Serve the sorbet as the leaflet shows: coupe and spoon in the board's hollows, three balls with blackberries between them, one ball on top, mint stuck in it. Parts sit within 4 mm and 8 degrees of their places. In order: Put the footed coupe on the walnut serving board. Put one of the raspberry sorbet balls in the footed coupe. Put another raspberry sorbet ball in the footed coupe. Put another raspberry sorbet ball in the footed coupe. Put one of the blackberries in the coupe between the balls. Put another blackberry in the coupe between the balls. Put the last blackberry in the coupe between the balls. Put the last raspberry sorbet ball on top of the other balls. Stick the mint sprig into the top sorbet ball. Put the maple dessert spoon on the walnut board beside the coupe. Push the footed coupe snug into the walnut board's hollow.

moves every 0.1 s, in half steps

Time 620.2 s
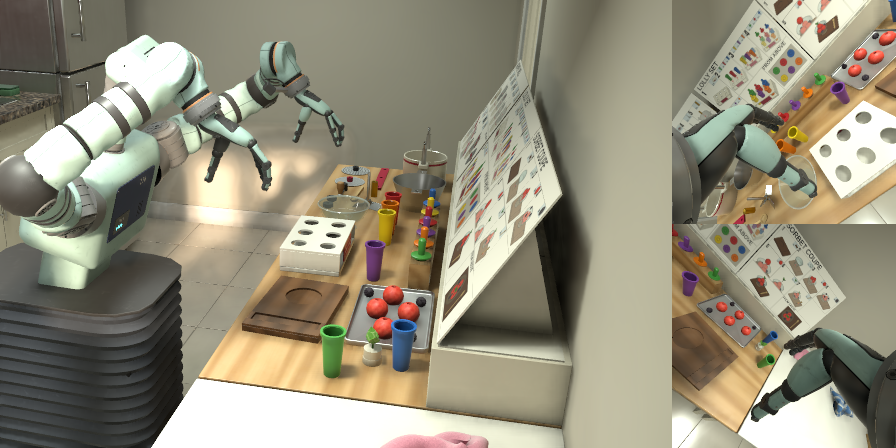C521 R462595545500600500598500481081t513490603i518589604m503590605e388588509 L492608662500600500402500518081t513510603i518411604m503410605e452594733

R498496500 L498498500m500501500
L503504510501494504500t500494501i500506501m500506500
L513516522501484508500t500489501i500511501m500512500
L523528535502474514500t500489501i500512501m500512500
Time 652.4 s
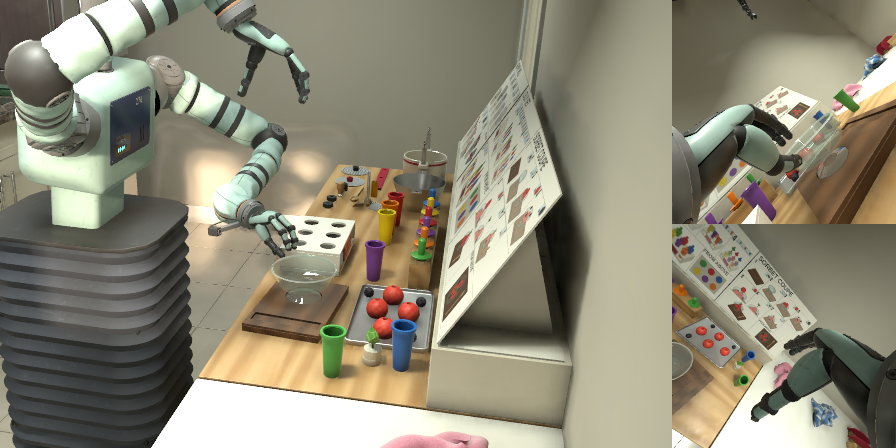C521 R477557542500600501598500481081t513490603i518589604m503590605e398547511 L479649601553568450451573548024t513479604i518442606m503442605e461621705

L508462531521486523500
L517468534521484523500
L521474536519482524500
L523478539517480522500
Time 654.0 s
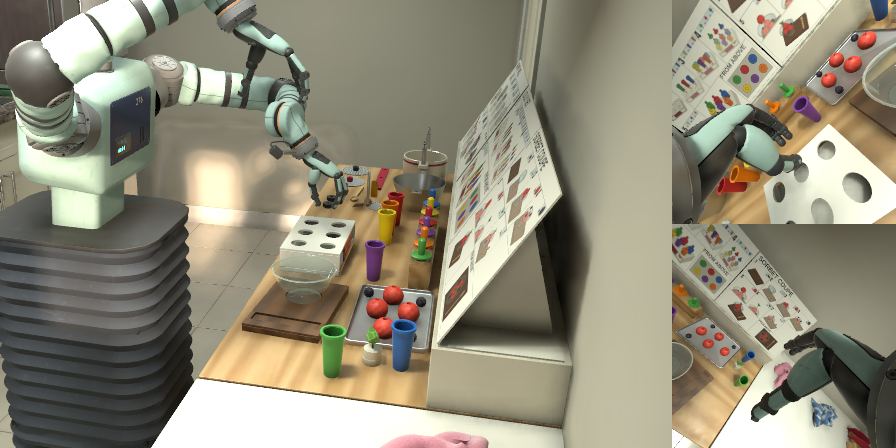C521 R477557542500600501598500481081t513490603i518589604m503590605e398547511 L499635634501600500402501519024t513479604i518442606m503442605e468594714

hold
L498496502500500500500
hold
hold
B502495500
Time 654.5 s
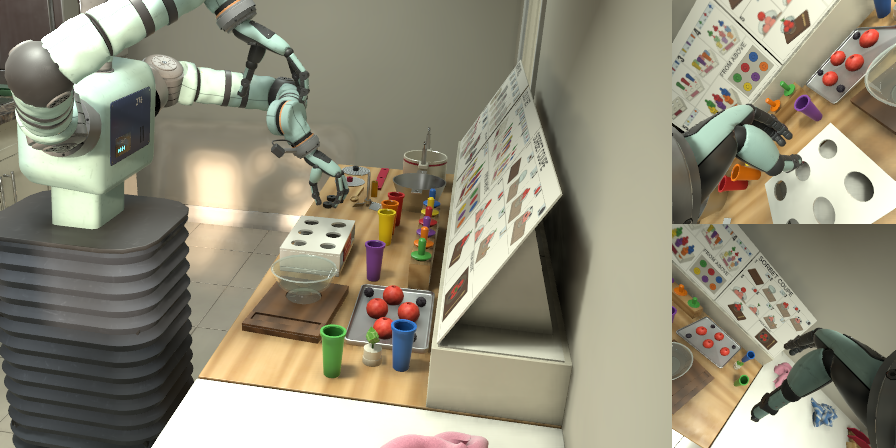C521 R477557542500600500598500481081t513490603i518589604m503590605e398547511 L499635634500600500402500518024t513479604i518442606m503442605e468593714

B504485500
B505475500
B507466500
B510457500
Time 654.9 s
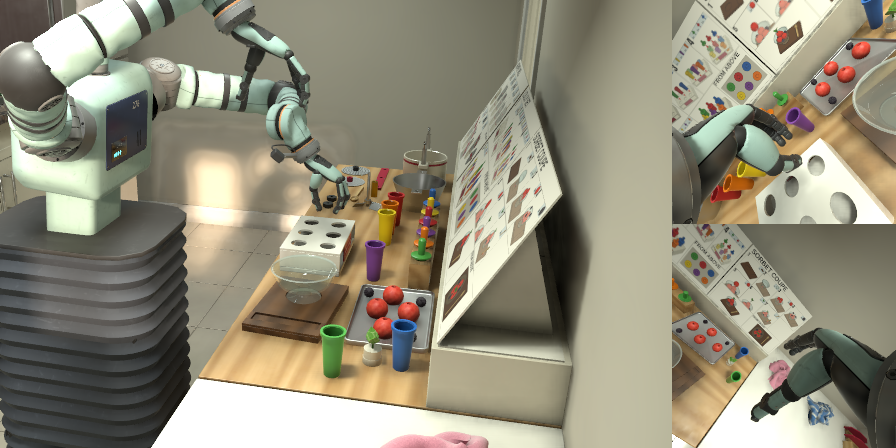C521 R478557530500600500598500481081t513490603i518589604m503590605e398547500 L500635622500600500402500518024t513479604i518442606m503442605e469593703

B512449500
B512443500
B513439500
B514436500
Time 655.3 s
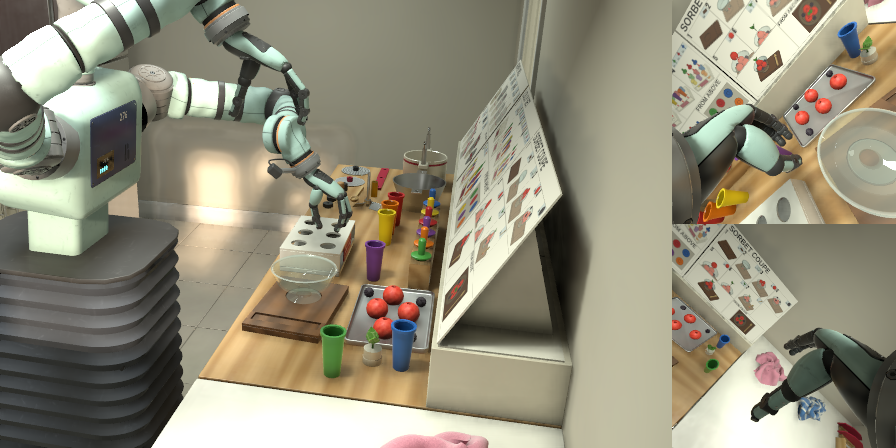C521 R479557503500600500598500481081t513490603i518589604m503590605e399547476 L501635596500600500402500518024t513479604i518442606m503442605e469593678

B514435500
B514437500
B513440500
B512443500
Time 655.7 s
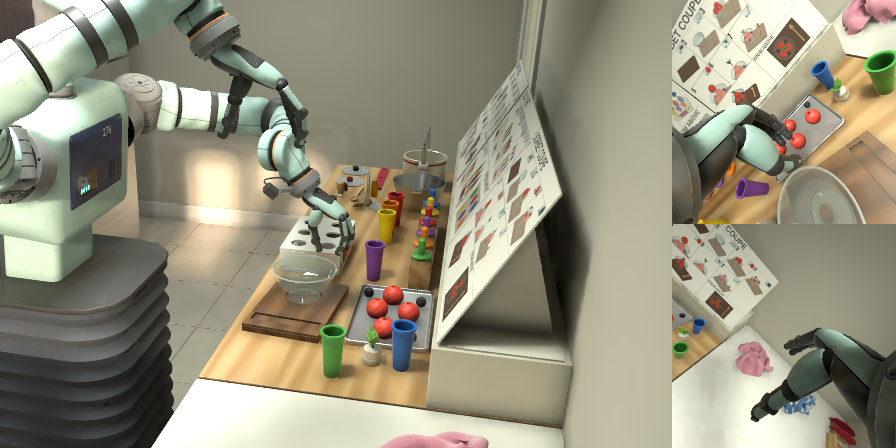C521 R479558474500600501598500482081t513490603i518589604m503590605e400547447 L502635567500600500402500518024t513479604i518442606m503442605e470593650

B511449500
B510457500
B508466500
B506475500
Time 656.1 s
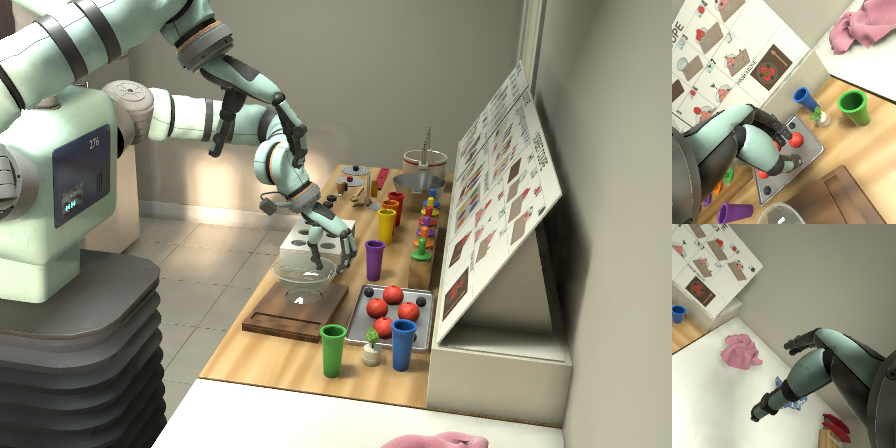C521 R480558456500600501598500482081t513490603i518589604m503590605e401547427 L502635548500600500402500518024t513479604i518442606m503442605e471593630

B503485500
hold
hold
hold
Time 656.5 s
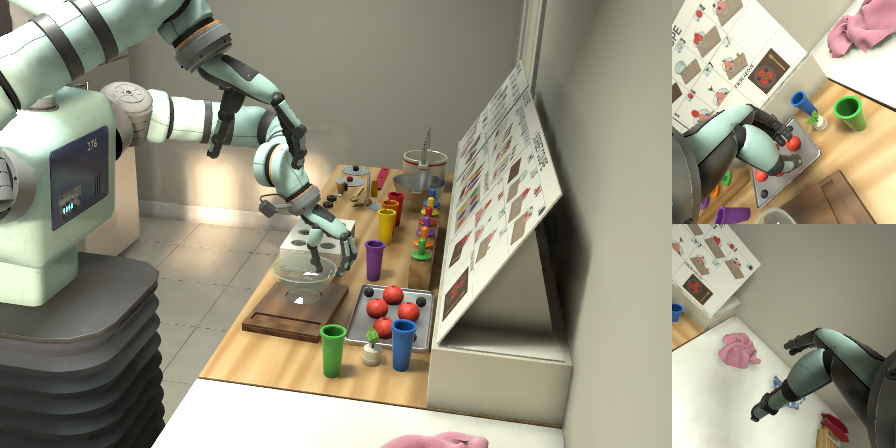C521 R480557455500600500598500482081t513490603i518589604m503590605e401547423 L502635547500600500402500518024t513479604i518442606m503442605e471593627

L498498500
hold
hold
hold
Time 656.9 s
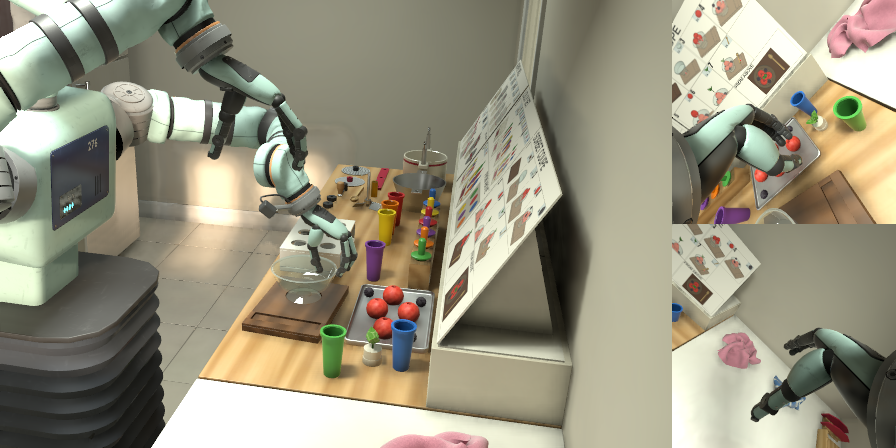C521 R480557454500600501598500482081t513490603i518589604m503590605e401547423 L502635546500600500402500518024t513479604i518442606m503442605e471593626

hold
hold
hold
Lt500501500i499499500
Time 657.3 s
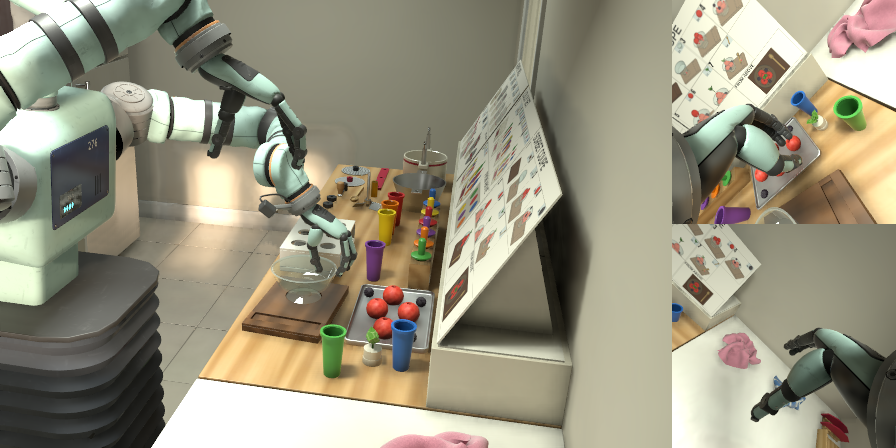C521 R480557455500600500598500482081t513490603i518589604m503590605e400547423 L502635547500600500402500518024t513479604i518442606m503442605e471593626

Lt500505501i499494501m500504497
Lt500515502i498483502m501515485
Lt500524501i496476500m501521470
Lt501527498i496475497m502516463
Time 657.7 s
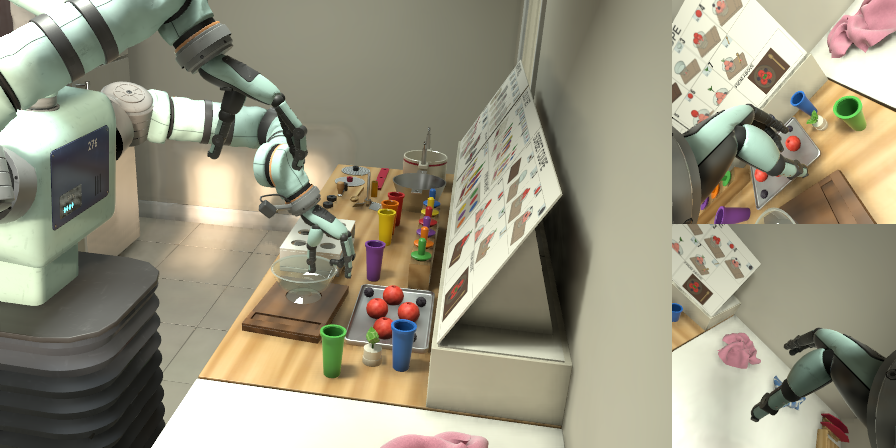C521 R480557454500600501598500482081t513490603i518589604m503590605e401547423 L502635547500600500402500518042t512496606i515423607m504461584e471593626

Lm501507475
Lt500510497m501500486
Lt500504499m500500494
hold
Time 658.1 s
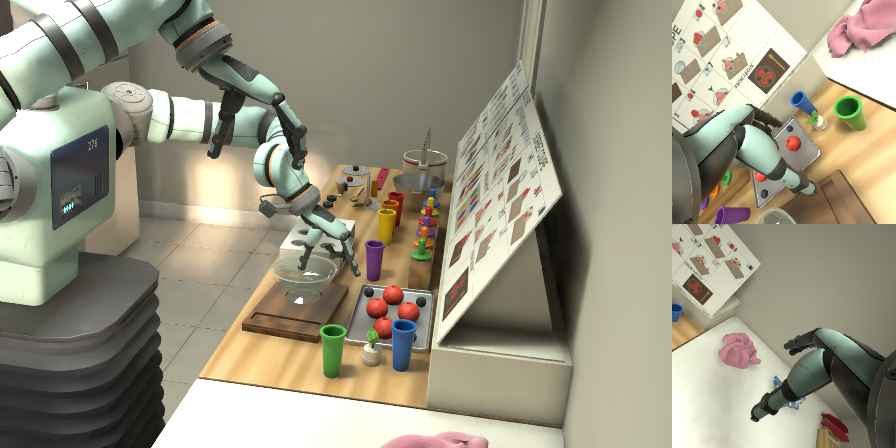C521 R480557454500600501598500482081t513490603i518589604m503590605e400547423 L502635547500600500402500518061t513510603i513411604m505463563e471593626

L503500504t500492501i500504501
L517510508500496500500t500485501i500509501
L534522512500492500500t500485501i500510501
L549532516500490500500t500495500i500512500
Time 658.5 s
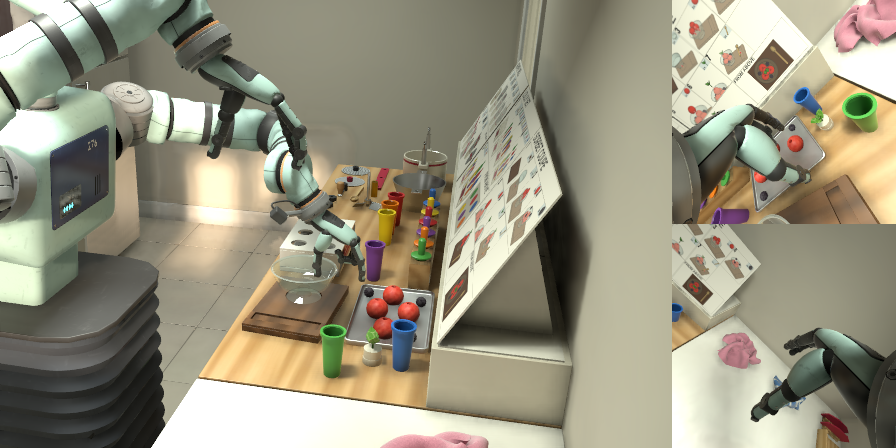C521 R480557454500600501598500482081t513490603i518589604m503590605e400547423 L508639549500600500401500515042t513497605i513421605m505464562e471595626

L559540520500488500500t499496500i499506500
L567548521500486498500t500498500i500502500
L570550523500486498500t500492500i500504501
L563548522500488498500t500501500i500501500
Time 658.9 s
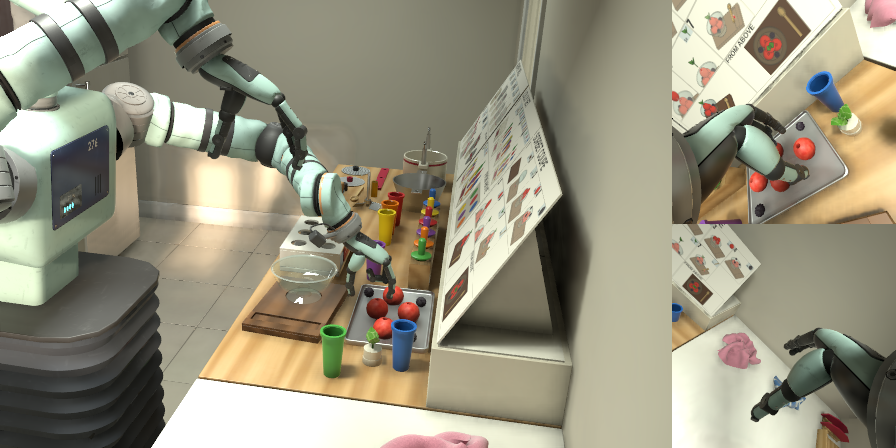C521 R480557454500600500598500482081t513490603i518589604m503590605e400547423 L523650553499600501400499504035t513492605i513427606m505464562e470601624

L551544517500490498500t500496500i500506500
L530542510500494498500t500492500i500511500m500500498
L511534507t500501500i500499500m500500499
L503516504m500500501
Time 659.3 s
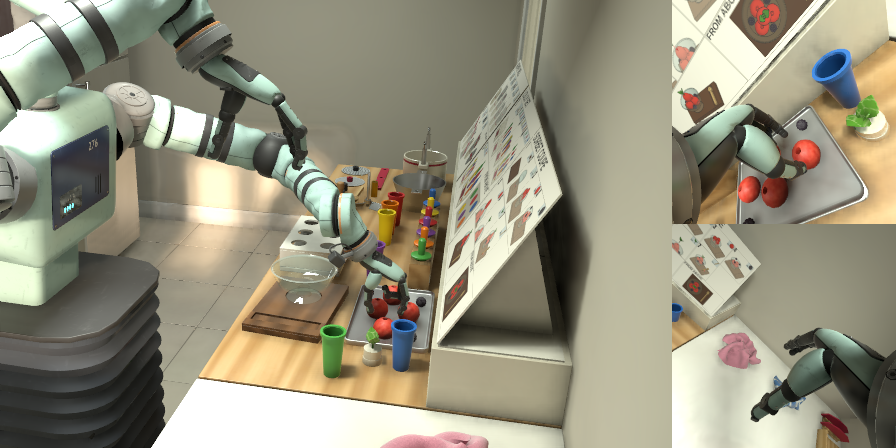C521 R480557454500600501598500482081t513490603i518589604m503590605e400547423 L529658555499600501400499501030t513490605i513432606m505464561e470605621

hold
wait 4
L498498500
hold
hold
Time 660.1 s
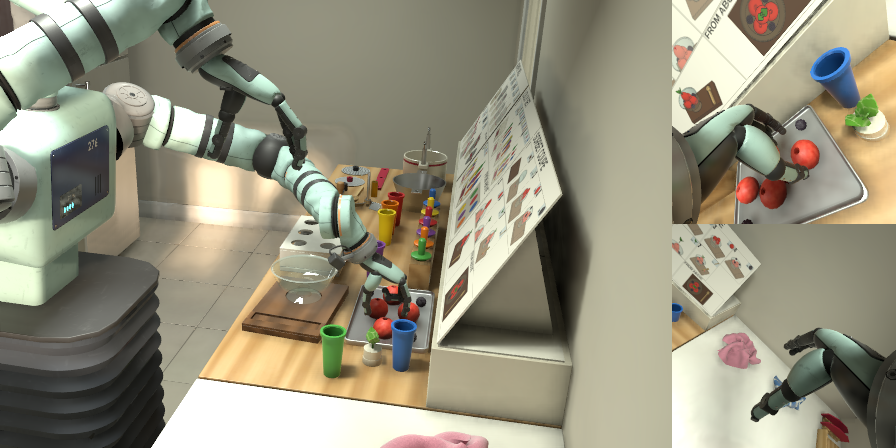C521 R480557454500600501598500482081t513490603i518589604m503590605e400547423 L529659555500600500400500501036t513494605i513427605m505464563e469606621

L498510500
L498526502498498500500
L496530503
L498524502500500498500
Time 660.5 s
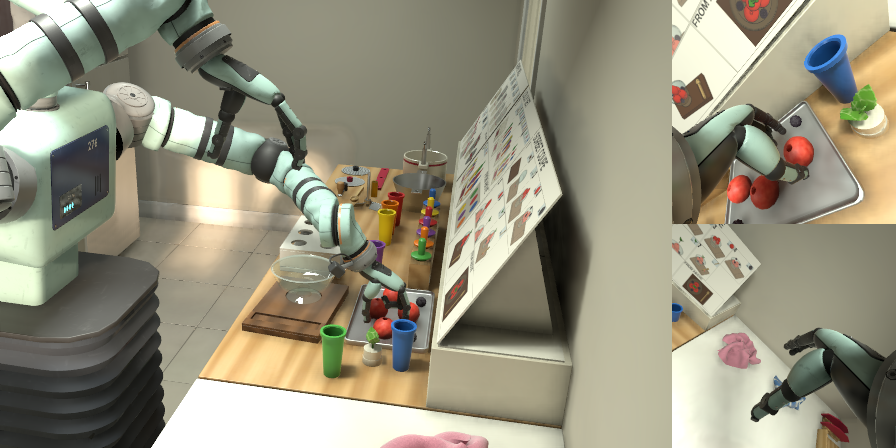C521 R480557454500600501598500482081t513490603i518589604m503590605e400547423 L529664555500600500400500500036t513494605i513427605m505464563e469608620

L498520502
L498514502
L496506501
hold
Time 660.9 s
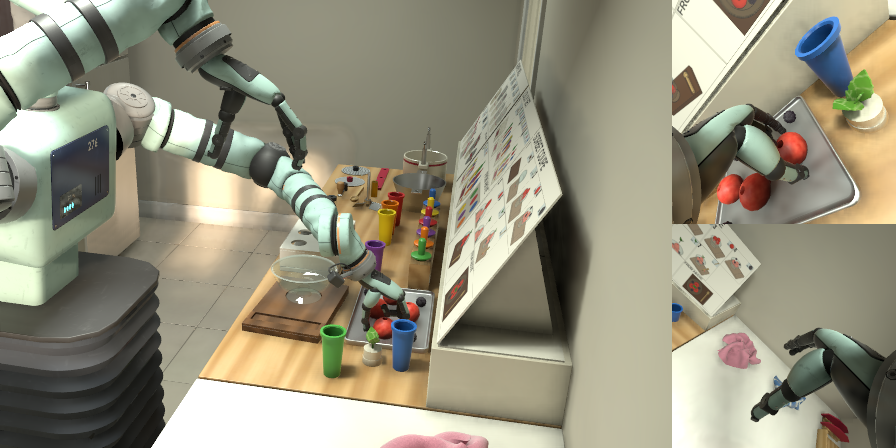C521 R480557454500600501598500482081t513490603i518589604m503590605e400547423 L529667555500600500400500500036t513494605i513427605m505464563e468610619

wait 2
Lt500495500i500504500
hold
Li500504500
Lt500496500i500505500
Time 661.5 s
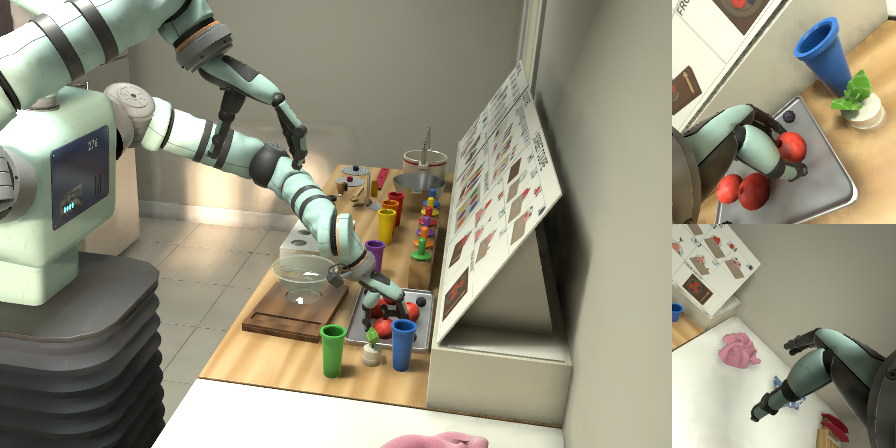C521 R480557454500600501598500482081t513490603i518589604m503590605e400547423 L529667555500600500400500500030t513490605i513431605m505464563e468610619

Lt500497500
Lt500497500i500505500
Lt500496500i500505500
Lt500496500i500502500
Lt500497499i500503499m500500499
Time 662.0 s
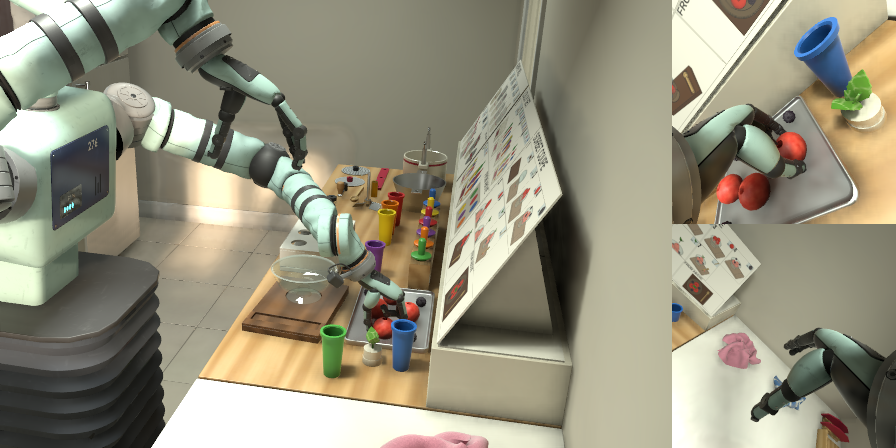C521 R480557454500600501598500482081t513490603i518589604m503590605e400547423 L529667555500600500400500500025t513487605i513435606m505464563e468610619

Lt500493499i500507499m500500498
Lt501490498i501512498m500500497
Li501511498m500500497
L498484502t500488498i501511498m500500497
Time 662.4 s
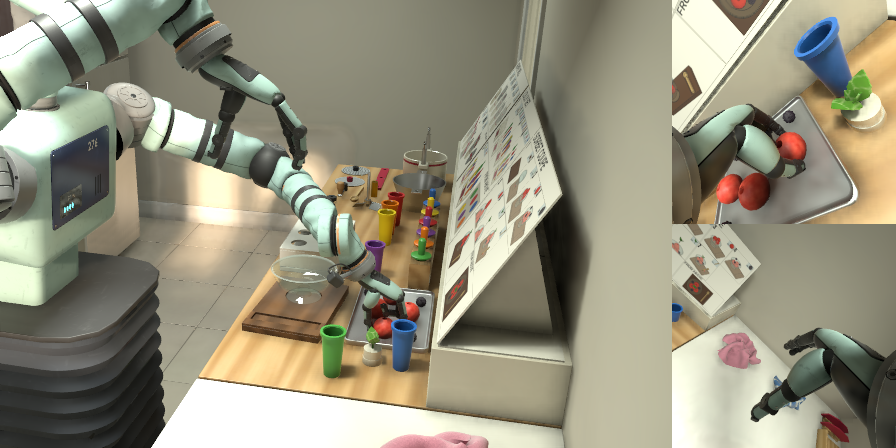C521 R480557454500600501598500482081t513490603i518589604m503590605e400547423 L529667555500600500400500500023t513486604i513437605m505464560e468610619

L498462502i501511498m500500497
L489444512e506470517
L470434528500498500500t501489498m500500497e501464540
L452436545500496502500e494466557
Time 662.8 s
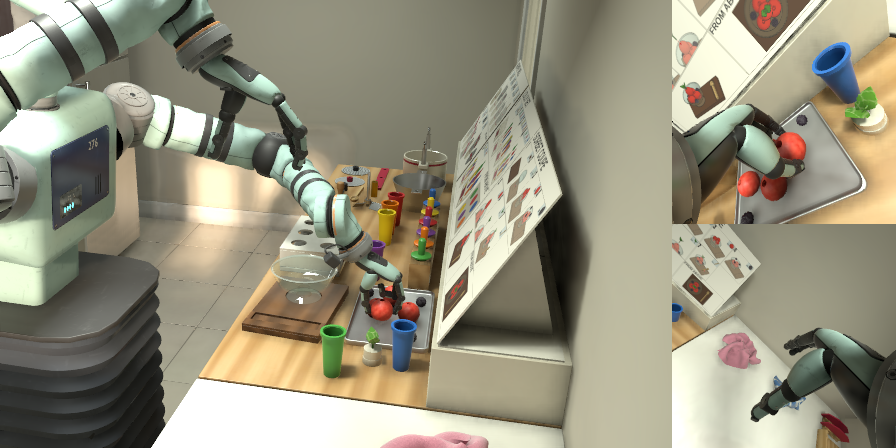C521 R480557454500600501598500482081t513490603i518589604m503590605e400547423 L526657557501600500400501500022t512485604i513438605m505464557e469605625

L437442559500494502500
L430446564500492502500m500500498
L426450566500492502500
L425454569500494502500
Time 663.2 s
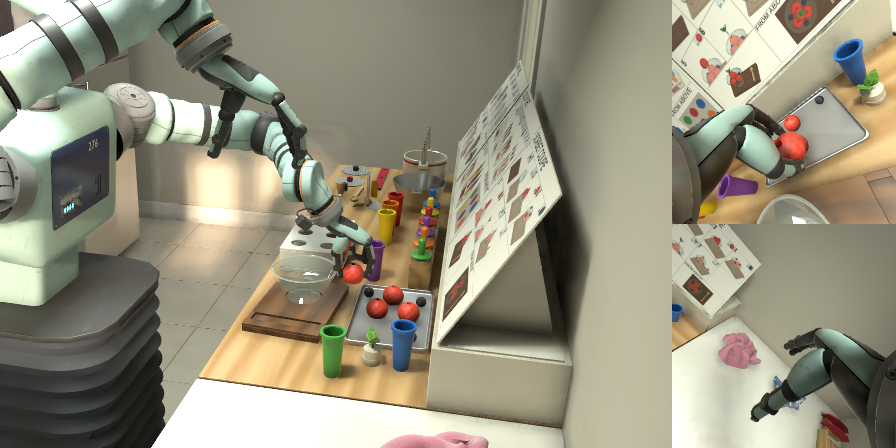C521 R480557455500600501598500482081t513490603i518589604m503590605e400547423 L512645570501600499400501495022t513485604i513438605m505464554e464597641

L425456569502494502500m500499499
L425458569502492502500
L425462569500492502500
L432484564501494504500
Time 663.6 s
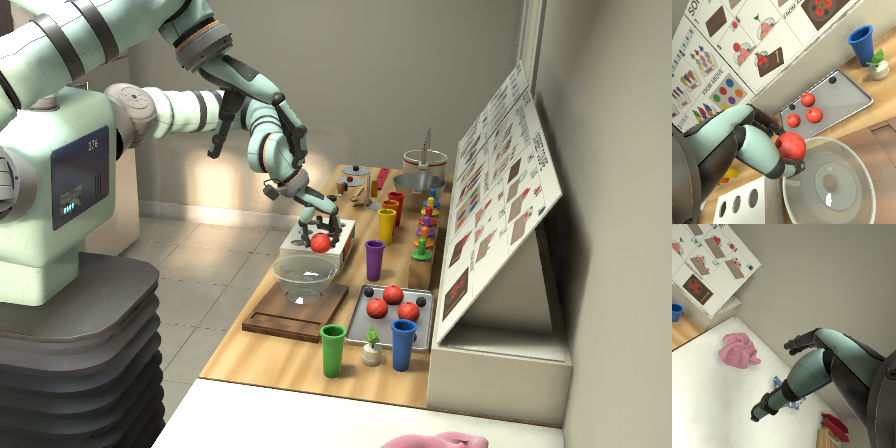C521 R480557455500600501598500482081t513490603i518589604m503590605e401547423 L495637585502600499401502490023t513485604i513438605m505463553e453588656

L446518550503494504500
L466540531
L484548512
L496536503
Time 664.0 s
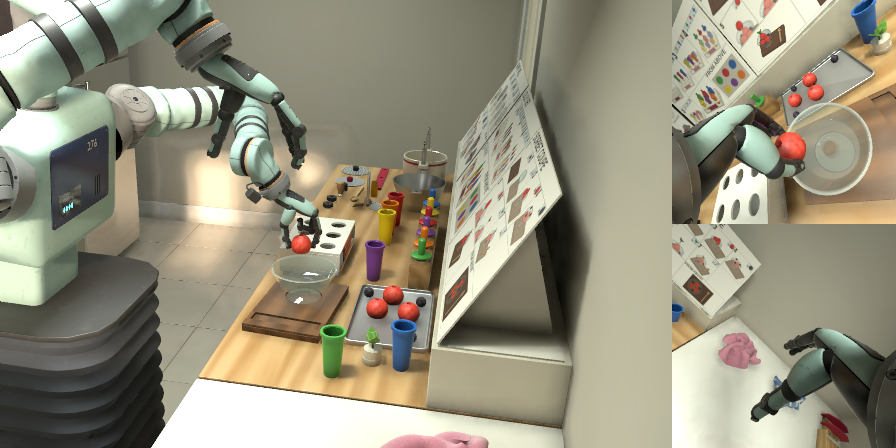C521 R480557455500600500598500482081t513490603i518589604m503590605e401547423 L488644592500600500401500487023t513485604i513438605m505463553e447589662

L498516500
hold
hold
hold
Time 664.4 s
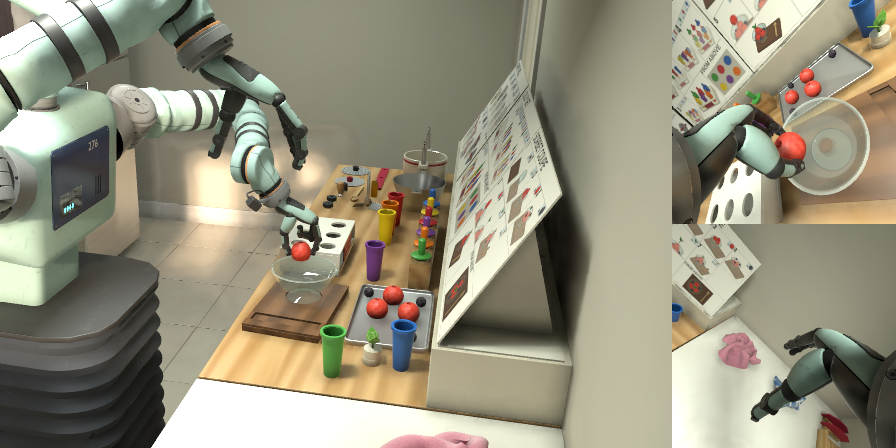C521 R480557455500600500598500482081t513490603i518589604m503590605e401547423 L488646592500600500401500487023t513485604i513438605m505463553e447590662

L500512498
L501530496
L500534498
L498530500
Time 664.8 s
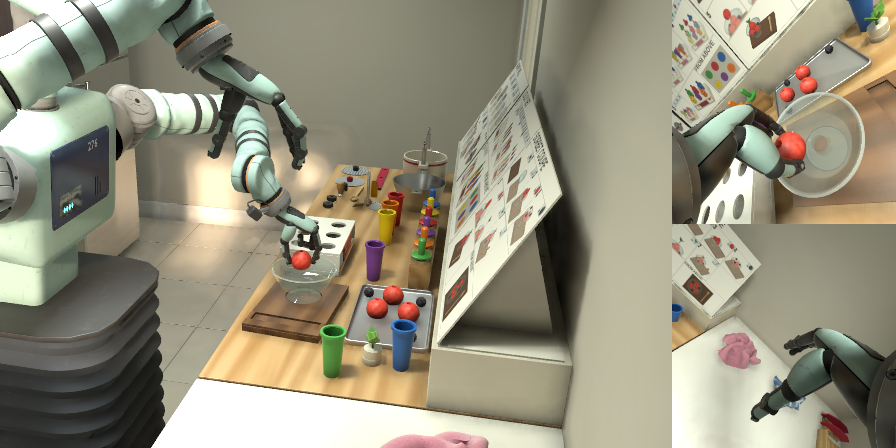C521 R480557455500600500598500482081t513490603i518589604m503590605e401547423 L488652592500600500401500487023t513485604i513438605m505463553e448594661

L498522500
L498516500
L498508500
hold
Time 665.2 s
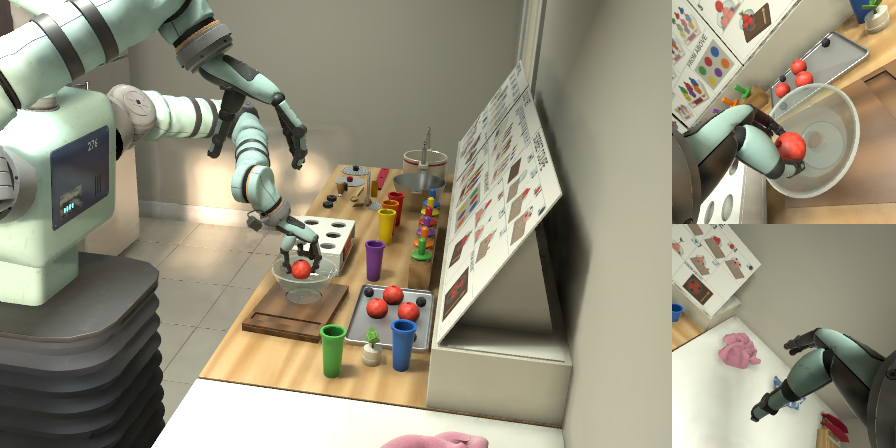C521 R480557455500600500598500482081t513490603i518589604m503590605e401547423 L488656592500600500401500487023t513485604i513438605m505463553e447597660

hold
Lt501492499i501508499
Lt500497500i500503500
Lt500501500i500499500
Lt500501500i500499500
Lt500502500i500498500
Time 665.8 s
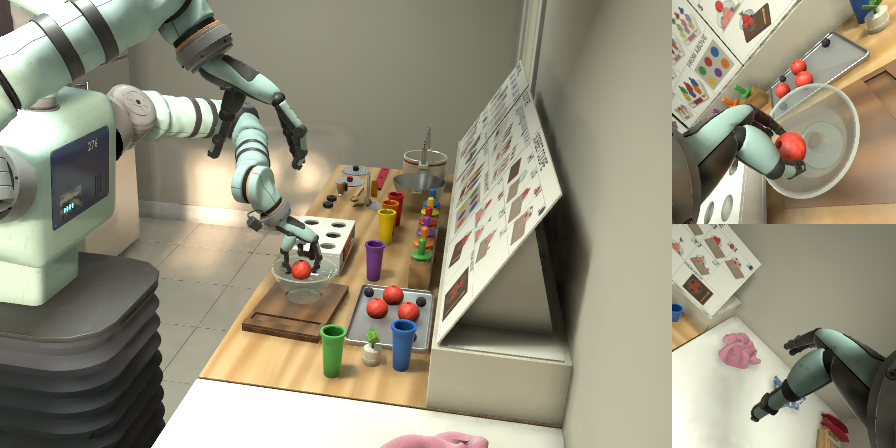C521 R480557455500600500598500482081t513490603i518589604m503590605e401547423 L488656592500600500401500487026t512487604i513435605m505463553e447597660

Lt500502500i500498500
Lt500506500i500495500m500500501
Li500494500m500501505
Lt500504500m500500505
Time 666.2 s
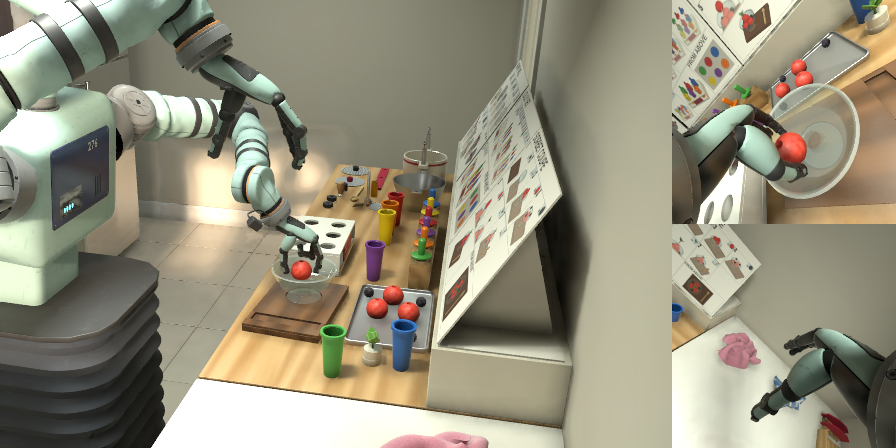C521 R480557455500600500598500482081t513490603i518589604m503590605e401547423 L488656592500600500401500487033t512492604i512430605m505463556e447597660

Li500498500m500500505
L498494500m500500505
L498476500
L502456500498502500500
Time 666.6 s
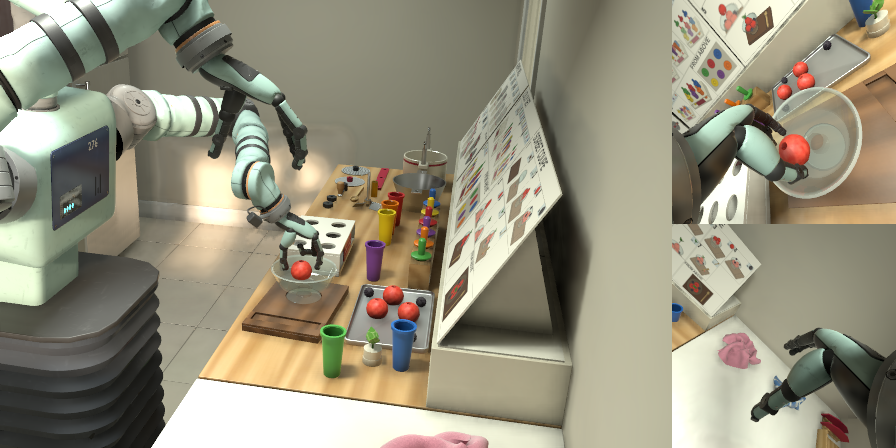C521 R480557455500600500598500482081t513490603i518589604m503590605e401547423 L488653592500600500401500487034t512493604i512429605m505464562e447596661

L519450491498510500500m500500501
L542454480500522500500
L566468469500534500500e522488481
L583480460500540498500e529496474
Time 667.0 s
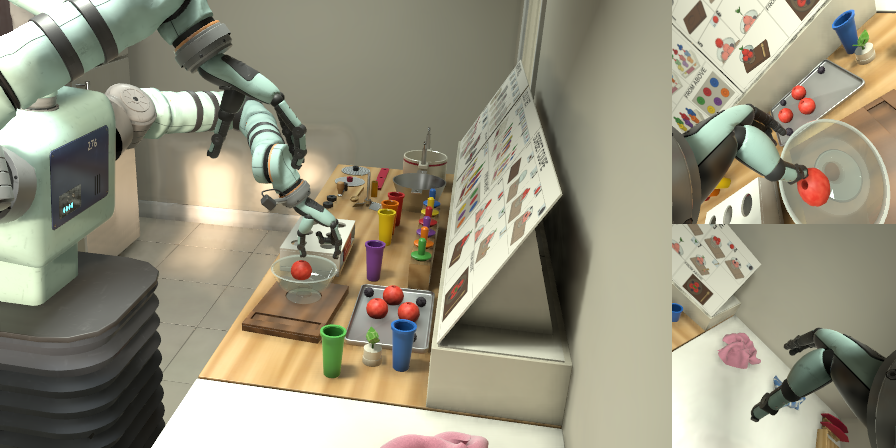C521 R480557455500600500598500481081t513490603i518589604m503590605e401547423 L500645587500600500400500507034t512493604i512429605m505464562e450591659

L591488457500544498500e532508467
L591494457500546498500
L587502460498544498500
L578514463498540498500
